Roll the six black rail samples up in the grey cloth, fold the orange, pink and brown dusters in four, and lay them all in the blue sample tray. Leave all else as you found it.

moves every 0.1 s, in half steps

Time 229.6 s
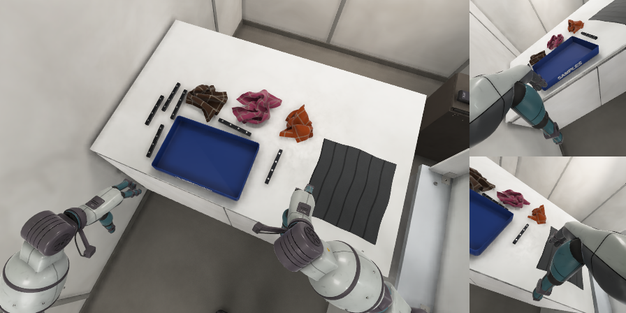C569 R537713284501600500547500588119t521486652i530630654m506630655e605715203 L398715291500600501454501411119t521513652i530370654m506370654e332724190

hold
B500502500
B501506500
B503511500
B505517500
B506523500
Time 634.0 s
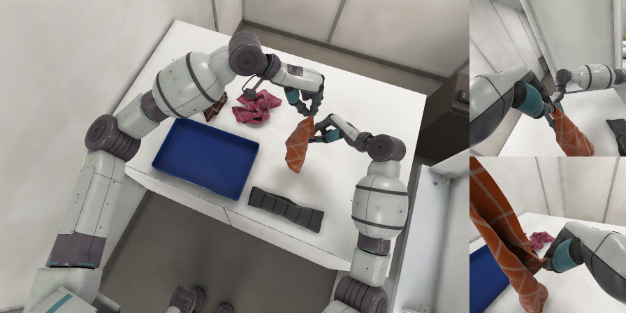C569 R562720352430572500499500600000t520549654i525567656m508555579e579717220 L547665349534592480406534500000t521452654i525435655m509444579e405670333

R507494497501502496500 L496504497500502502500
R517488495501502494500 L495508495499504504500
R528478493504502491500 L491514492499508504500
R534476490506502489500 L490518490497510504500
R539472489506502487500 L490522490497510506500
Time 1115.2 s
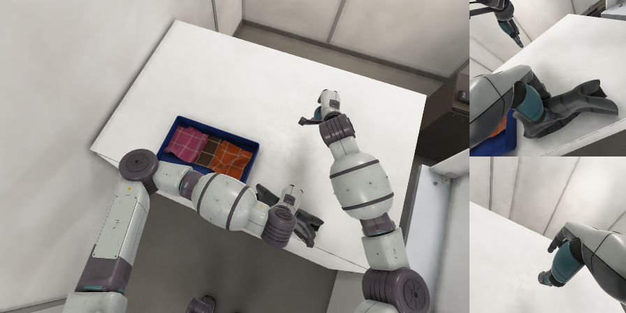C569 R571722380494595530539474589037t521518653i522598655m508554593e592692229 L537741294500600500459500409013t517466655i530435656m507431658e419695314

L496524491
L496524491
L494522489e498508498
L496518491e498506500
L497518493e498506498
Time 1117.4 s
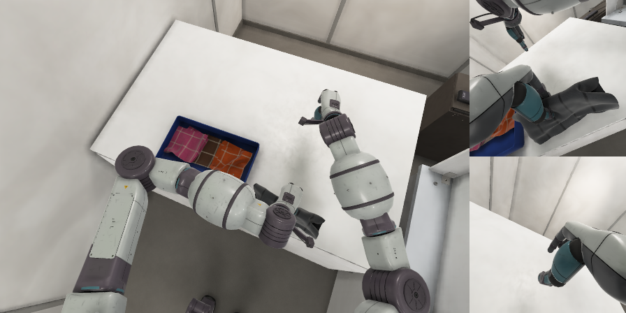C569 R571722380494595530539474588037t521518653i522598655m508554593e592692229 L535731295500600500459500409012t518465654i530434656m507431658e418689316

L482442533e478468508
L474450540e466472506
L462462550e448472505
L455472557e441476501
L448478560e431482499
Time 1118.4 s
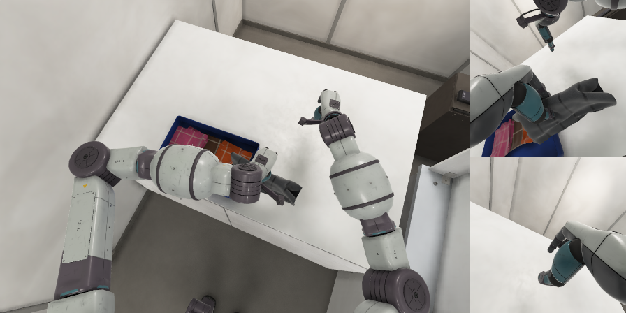C569 R571722380494595530539474588037t521518653i522598655m508554593e592692229 L514718321500600500460500408012t518465654i530434656m507431658e390679316

L446490559e437490486
L446492561e440492485
L444496559e442492483
L444496561e442490483
L444496559e444490482
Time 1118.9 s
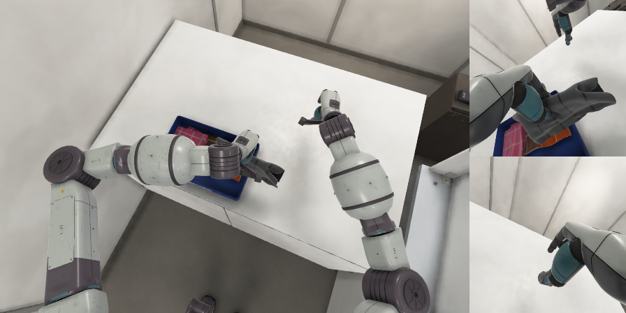C569 R571722380494595530539474588037t521518653i522598655m508554593e592692229 L501717337500600500460500408012t518465654i530434656m507431658e374677312

L446496559e448492482
L446496559e453492481
L446498559e455492481
L444498561e457490482
L444498559e461492483
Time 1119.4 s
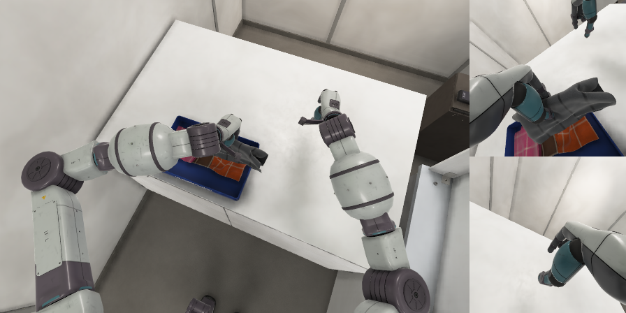C569 R571722380494595530539474588037t521518653i522598655m508554593e592692229 L488717351500600500460500408012t518465654i530434656m507431658e362676307

L444496559e464492483
L446498559e468492484
L447508555
L454516550
L468530533
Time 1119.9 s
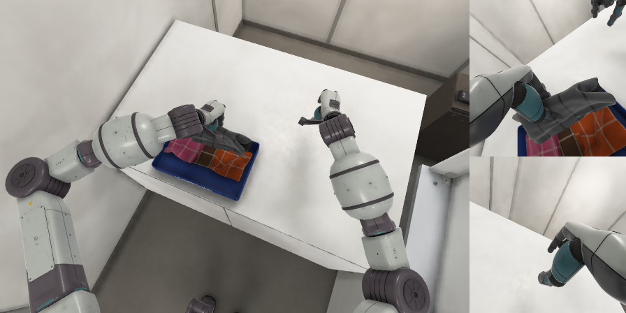C569 R571722380494595530539474588037t521518653i522598655m508554593e592692229 L475719366500600500460500408012t518465654i530434656m507431658e354675303

L481542515
L494540501
L498528498
L501514496
hold
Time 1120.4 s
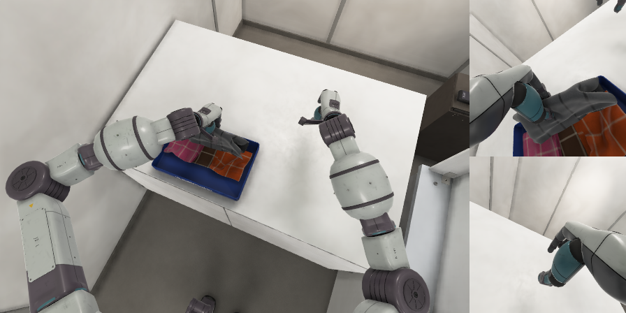C569 R571722380494595530539474589037t521518653i522598655m508554593e592692229 L471728369500600500460500408012t518465654i530434656m507431658e352678302

hold
hold
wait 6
L498498491
L493502482
L487508471
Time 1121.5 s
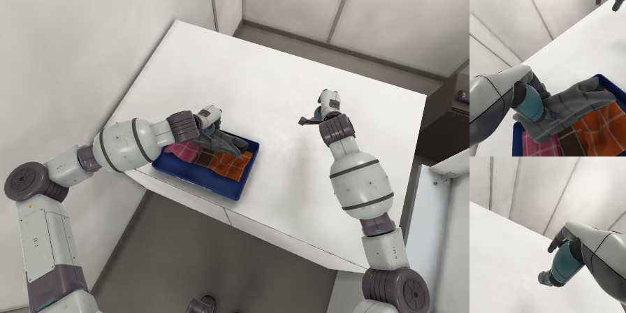C569 R571722380494595530539474589037t521518653i522598655m508554593e592692229 L471729367500600501460500408012t518465654i530434656m507431658e351678301

L483512462e476492485
L481512458498500500500
L483510458
L483512458
L483512458
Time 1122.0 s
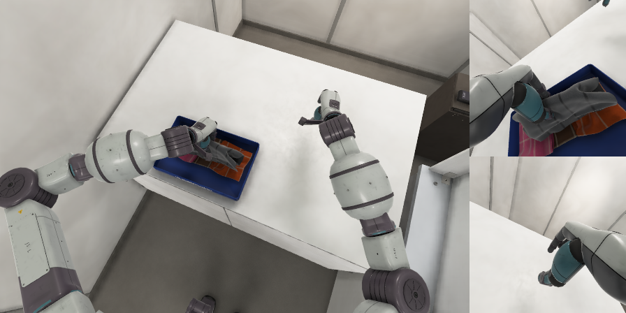C569 R571722380494595530539474589037t521518653i522598655m508554593e592692229 L466733357500600500460500408012t518465654i530434656m507431658e345678297

L481512458
L481514458
L483512458
L483512460
L483512458
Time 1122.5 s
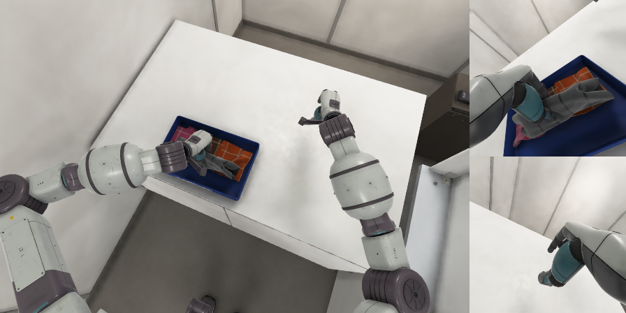C569 R571722380494595530539474589037t521518653i522598655m508554593e592692229 L461737346500600500460500408012t518465654i530434656m507431658e339678292

L483510460
L483510460
L485508461
L485510463e481492484
L484510465e486488487
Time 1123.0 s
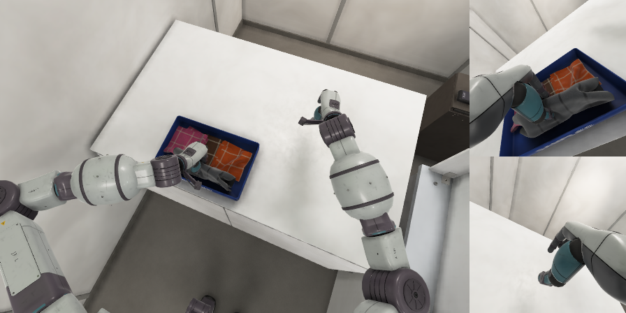C569 R571722380494595530539474589037t521518653i522598655m508554593e592692229 L457741336500600500460500408012t518465654i530434656m507431658e333677287

L487514471
L490514478
L495514485
L496510491
L499504496
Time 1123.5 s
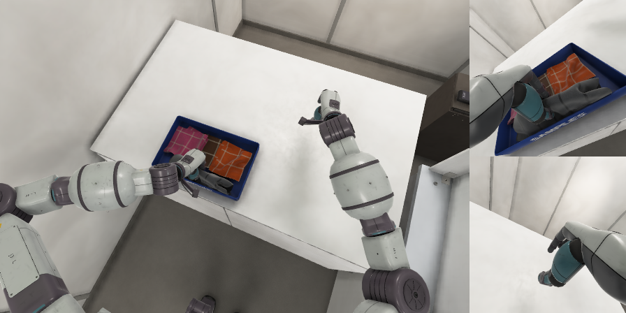C569 R571722380494595530539474589037t521518653i522598655m508554593e592692229 L455745332500600500460500408012t518465654i530434656m507431658e331677285

hold
hold
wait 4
L500500500
L500502502
L499504506
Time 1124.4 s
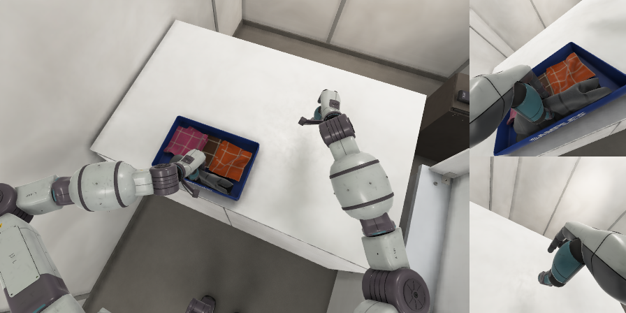C569 R571722380494595530539474588037t521518653i522598655m508554593e592692229 L455745332500600500460500408012t518465654i530434656m507431658e331677285

L499506508
L499508508
L501508508
L500508510
L502508511
